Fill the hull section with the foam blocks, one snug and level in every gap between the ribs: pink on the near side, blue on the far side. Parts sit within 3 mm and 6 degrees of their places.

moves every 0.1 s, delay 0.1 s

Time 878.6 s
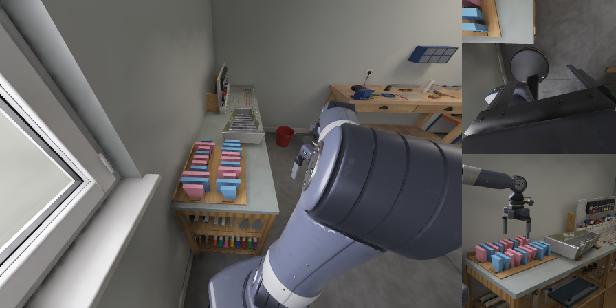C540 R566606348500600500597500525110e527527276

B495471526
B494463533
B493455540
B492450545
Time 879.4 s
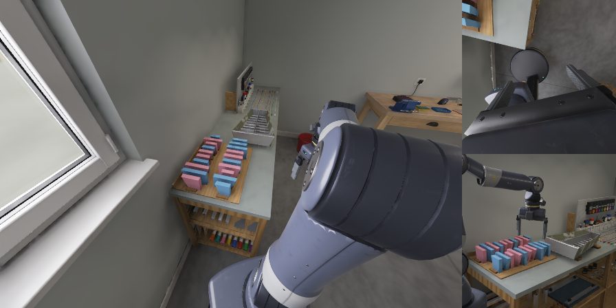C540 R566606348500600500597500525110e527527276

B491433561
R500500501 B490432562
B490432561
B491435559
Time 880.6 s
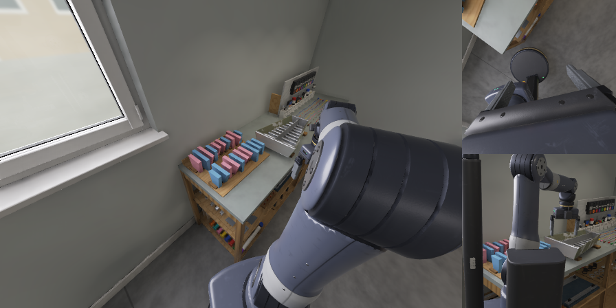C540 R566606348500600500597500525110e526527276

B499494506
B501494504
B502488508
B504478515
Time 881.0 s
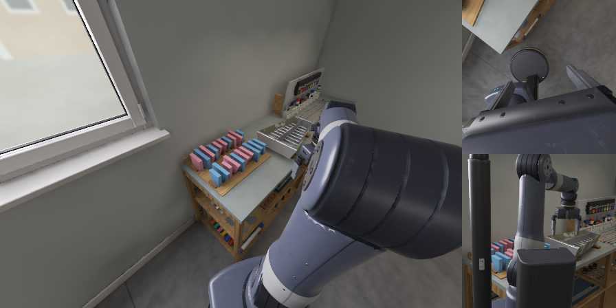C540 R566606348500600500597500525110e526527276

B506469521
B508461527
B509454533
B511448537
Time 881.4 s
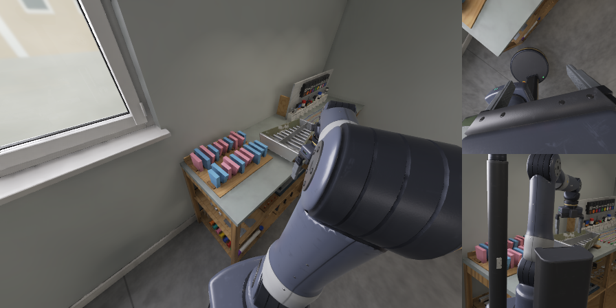C540 R566605348500600500597500525110e527527276

B512442541
B513439543
B514436546
B515435547
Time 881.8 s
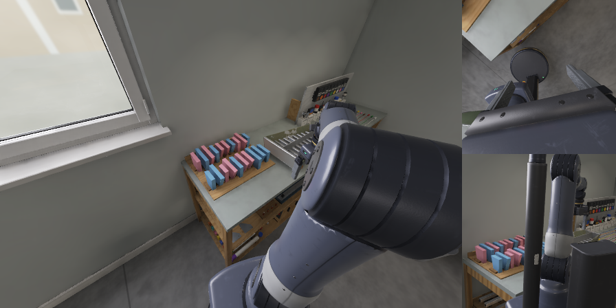C540 R566606348500600500597500525110e527527276

B515433547
B514434547
B514435547
B513440543
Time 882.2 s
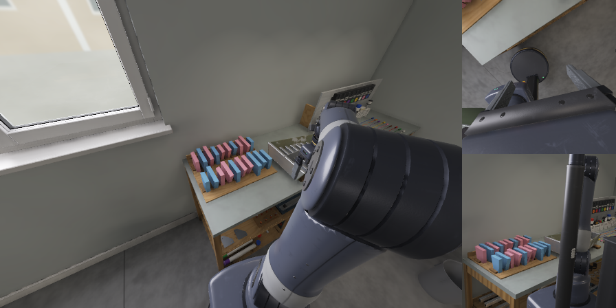C540 R566606348500600500597500525110e526527276

B512445539
B511450536
B509456531
B507462527
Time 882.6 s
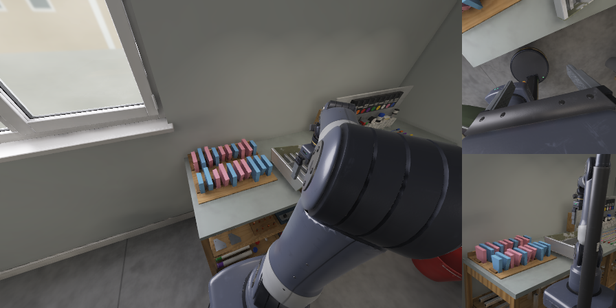C540 R566606348500600500597500525110e526527276

B505471520
B504480514
B502489508
hold
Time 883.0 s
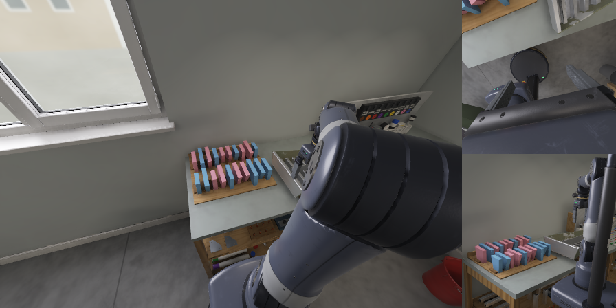C540 R566606348500600500597500525110e526527276

hold
hold
hold
hold
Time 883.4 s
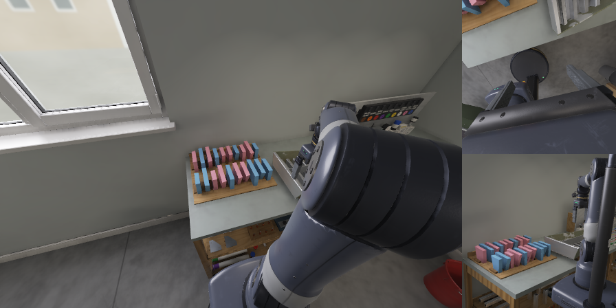C540 R566606348500600500597500525110e526527276

R493503506500500500460
R485506513500500500460
R475511522501500500460
R465515530502500501460
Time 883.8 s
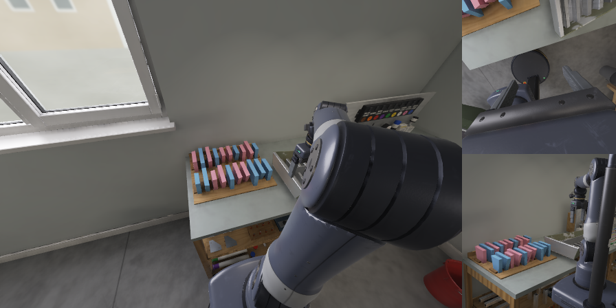C540 R563607351500600500597500525095e527527277

R457519536503500501460
R453521540504500501460
R452521542504500501467
R453521542504500502500
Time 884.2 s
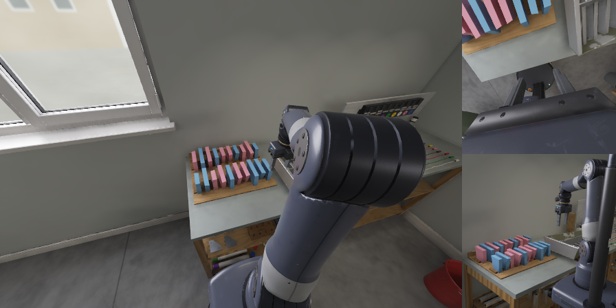C540 R543616368500600504597499525054e527528286

R451521542504500502500
R451521542504500502500
R451521542505500501500
R452521543505500501500
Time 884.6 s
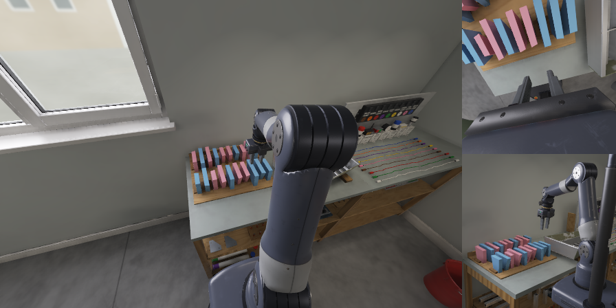C540 R525624384498600508597500525035e524532301

R453520542504500502500
R452521542504500502500
R452521542505500502500
R453520542505500501500
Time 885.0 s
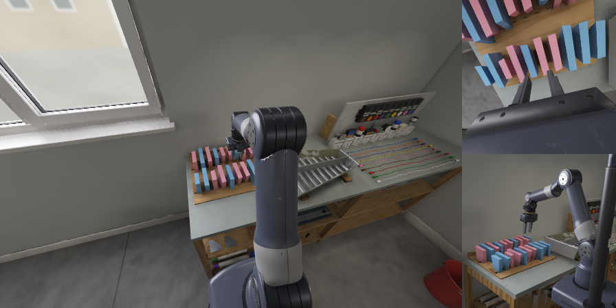C540 R501635405496599515597500525035e517540318

R453520542505500501500
R452520542505500502500
R452520542504500502500
R454521541504500501500
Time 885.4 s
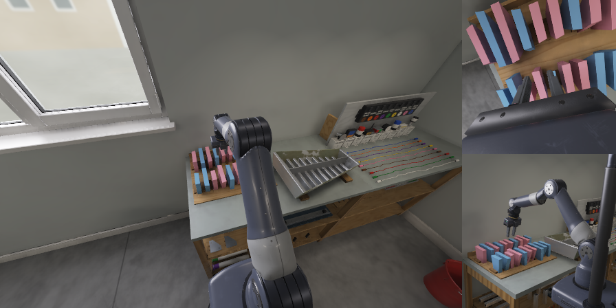C540 R482643421495598520597500525035e506554333

R459524536504500501500
R469524528
R481522518502500501500
R492518508
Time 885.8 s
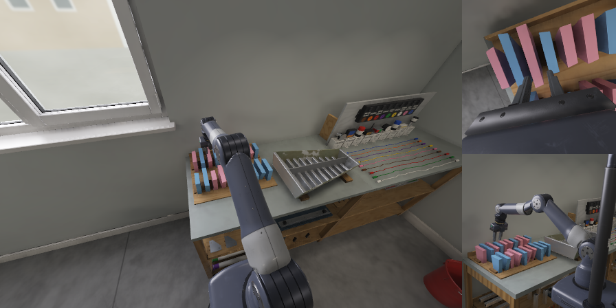C540 R463655438494597524597500525035e496574345

R499509503
hold
hold
hold
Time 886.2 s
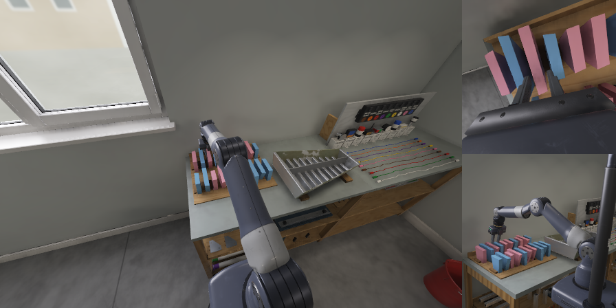C540 R462659439494597525597500525035e495579348

hold
hold
R502499498
R502498498
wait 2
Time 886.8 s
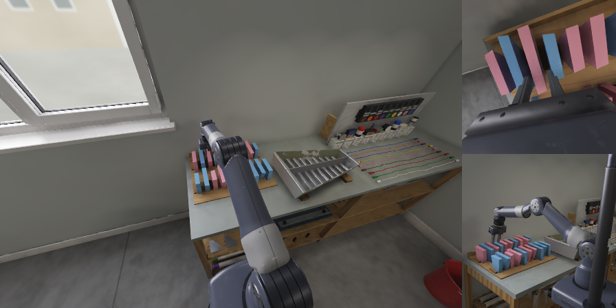C540 R462659439494597525597500525035e495578347

hold
R498506498500499500500
R497513497501499500497
R497516498
R499514499500500500497
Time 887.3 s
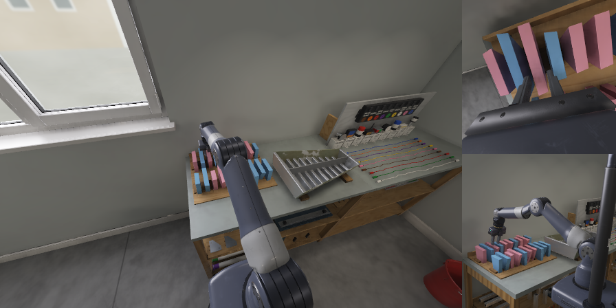C540 R462662438494597525597500526032e494579348

R500509499
R501501499500500500497
hold
R501499499500500500497
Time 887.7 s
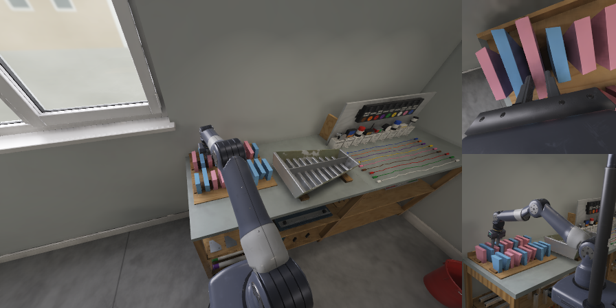C540 R461666438494597525597500526026e494581348

hold
R501498499500500501497
R501490499
R501479499500500500497
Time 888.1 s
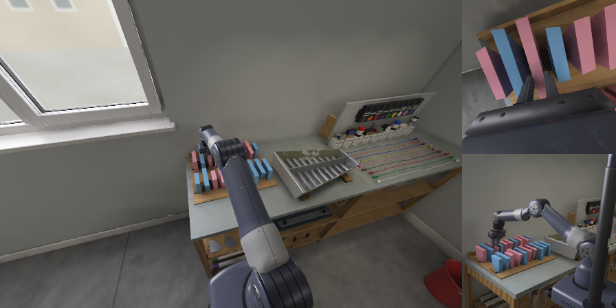C540 R461665438493597525597500526022e494581348

R500464499
R501451499500500500497
R505442497
R512441494
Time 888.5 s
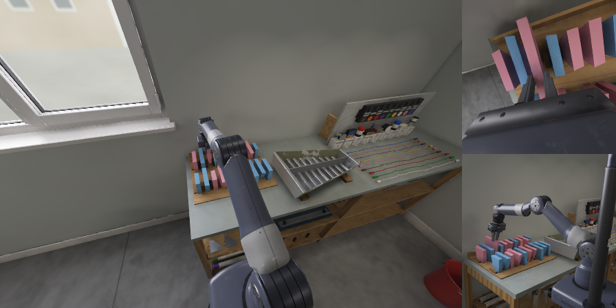C540 R461651438493597525597500526020e495576346

R529454487500500500497
R546470480
R556485475
R560495473
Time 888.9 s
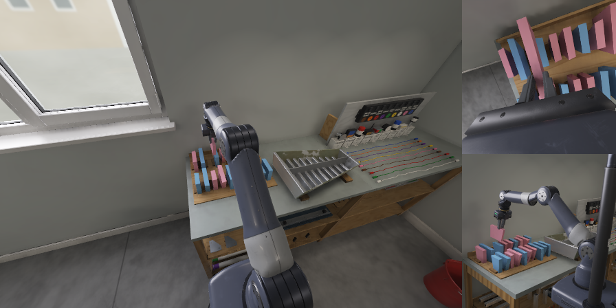C540 R473631433493596525597500526018e502561338

R560500472
R561500472
R561499472
R559499473
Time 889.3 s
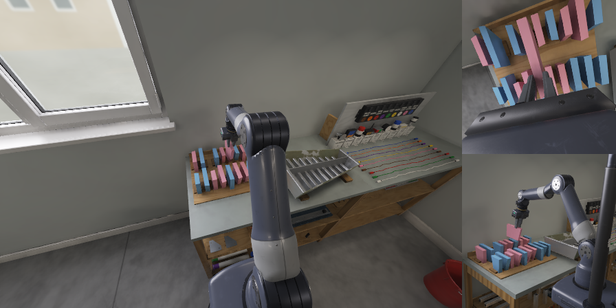C540 R499630421493596526597500526018e515546326

R561500472
R560500473
R559499473
R560499472
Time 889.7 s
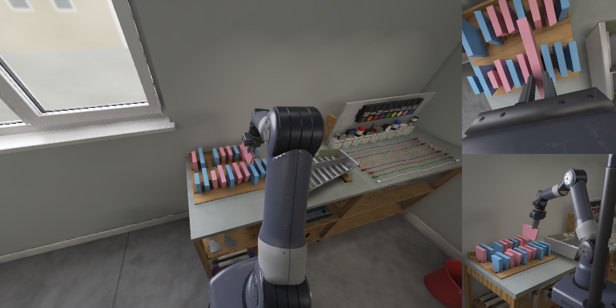C540 R525630410493596525597500526018e526539317

R559499473
R560499474
R560500473
R560500473
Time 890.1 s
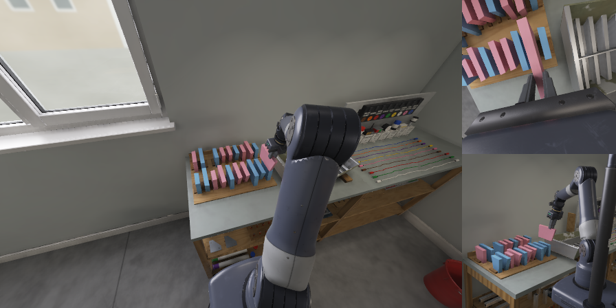C540 R548630399493596525597500526018e534536309

R560499473
R559500473
R552504476
R544507480
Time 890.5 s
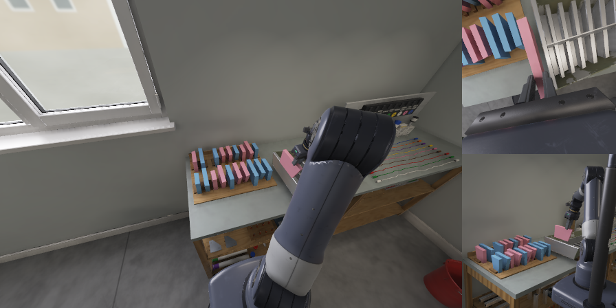C540 R577630385493596525597501526018e543536305

R530510487
R515512494500501499500
R505508498
hold
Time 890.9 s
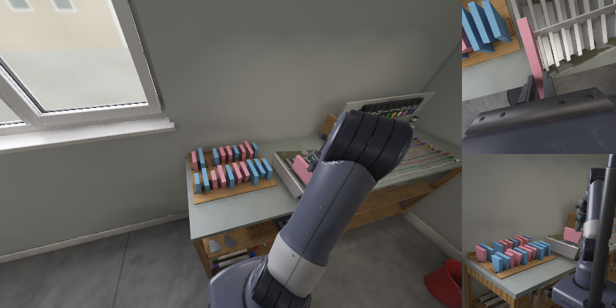C540 R591634379493597525597500525018e549538305

hold
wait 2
R499500500
R498500500
hold
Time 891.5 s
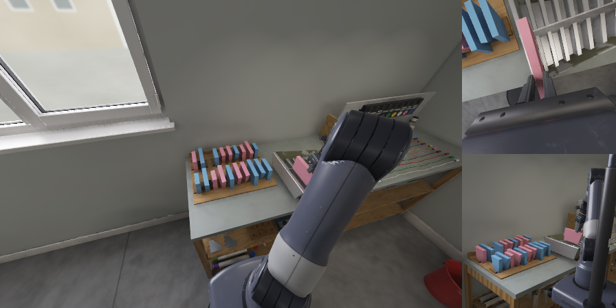C540 R591635379494597525597500525018e550538305

hold
hold
R499506499
R499515499
R498524499
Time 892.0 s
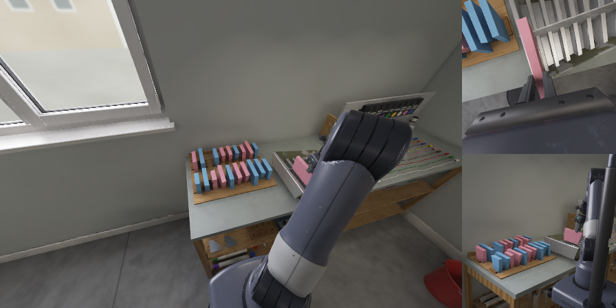C540 R591636379494597525597500525018e550538305

R497529500501499501500
R497532501
R499532501
R499527502
